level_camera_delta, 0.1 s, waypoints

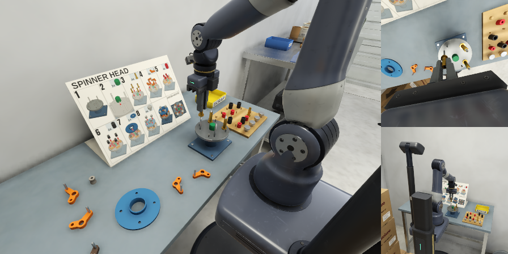R 50 336 571, 1 100 0, 64 -1 77, 11. Base. Camera 1314, 2 60 80, 100 -3 0

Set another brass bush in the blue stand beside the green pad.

R500507498502500499489 B500500500
